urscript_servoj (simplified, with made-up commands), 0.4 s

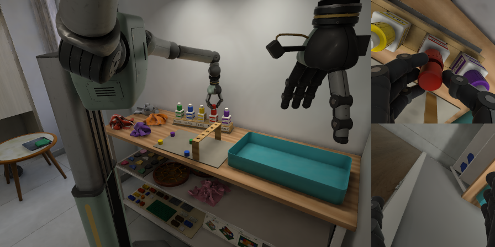R joints -26 141 25 99 -69 42 40, 516 -383 512, 0 0 -100, 0 100 0, 126, tips 0 -75 145, 23 74 147, 0 74 147, -23 74 147. L joints 52 70 -61 58 -78 -7 -107, 457 639 168, 0 0 -100, 100 -3 0, 25, tips 0 19 144, 23 -15 145, 0 -23 147, -23 -16 145. Torso joints 925. Base. Camera 289 -753 670, -2 91 -41, 100 0 -5
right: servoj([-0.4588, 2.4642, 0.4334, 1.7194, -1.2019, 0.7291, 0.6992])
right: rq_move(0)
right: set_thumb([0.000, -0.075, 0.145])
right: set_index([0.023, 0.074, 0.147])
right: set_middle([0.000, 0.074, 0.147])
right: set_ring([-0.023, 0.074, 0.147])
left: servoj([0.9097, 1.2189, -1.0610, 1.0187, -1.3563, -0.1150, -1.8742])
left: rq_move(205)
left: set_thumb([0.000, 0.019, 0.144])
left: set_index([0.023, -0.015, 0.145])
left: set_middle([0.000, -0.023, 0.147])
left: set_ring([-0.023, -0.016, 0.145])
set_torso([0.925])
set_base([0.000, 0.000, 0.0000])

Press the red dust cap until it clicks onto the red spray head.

left: servoj([0.9029, 1.2155, -1.0624, 1.0154, -1.3484, -0.1133, -1.8755])
left: rq_move(235)
left: set_thumb([0.000, 0.014, 0.143])
left: set_index([0.023, -0.016, 0.145])
left: set_middle([0.000, -0.015, 0.145])
set_base([0.000, 0.000, -0.0003])
